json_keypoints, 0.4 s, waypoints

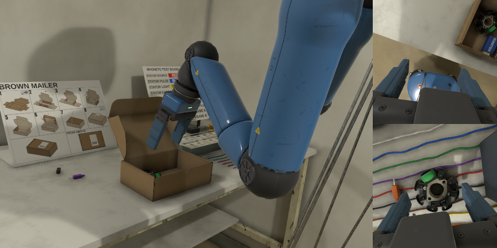R 444 -650 40, 33 -8 -94, -24 -97 0, 94. L 439 48 221, 34 4 -94, -1 -100 -5, 90. Base. Camera -35 731 467, 51 -83 -23, -84 -54 9
{"right": {"points": [404.0, -639.7, 152.6, 457.2, -594.5, 39.7, 430.1, -705.0, 40.0]}, "left": {"points": [397.6, 42.9, 333.6, 438.0, -6.9, 218.2, 439.5, 102.8, 223.7]}, "base": [0.0, 0.0, 0.000]}

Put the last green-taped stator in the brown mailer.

{"right": {"points": [410.7, -641.8, 133.2, 464.0, -596.9, 20.1, 436.8, -707.3, 20.7]}, "left": {"points": [397.5, 42.6, 332.8, 438.3, -6.8, 217.5, 439.8, 102.8, 223.3]}, "base": [0.1, 0.2, 0.000]}
